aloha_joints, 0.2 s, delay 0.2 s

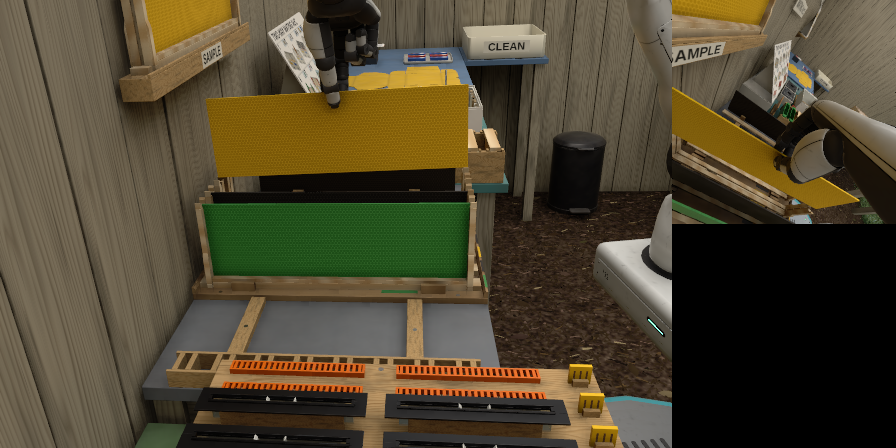R joints 0 25 64 -85 124 54, 639 -159 306, -4 -9 -99, -20 -98 10, 0, tips 21 56 176, 34 75 178, 9 76 177, -14 60 80, -31 59 73. Torso joints 402. Base. Camera 703 847 537, -5 -91 -42, -100 8 -5
[0.003, 0.433, 1.115, -1.486, 2.158, 0.939, 0.00, 0.021, 0.056, 0.176, 0.034, 0.075, 0.178, 0.009, 0.076, 0.177, -0.014, 0.060, 0.080, -0.031, 0.059, 0.073, 0.402, 0.000, 0.000, 0.000]

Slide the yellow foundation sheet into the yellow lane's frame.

[0.006, 0.432, 1.159, -1.472, 2.123, 0.992, 0.00, 0.023, 0.072, 0.169, 0.032, 0.067, 0.175, 0.008, 0.070, 0.174, -0.014, 0.061, 0.080, -0.030, 0.059, 0.073, 0.402, 0.000, 0.000, 0.000]
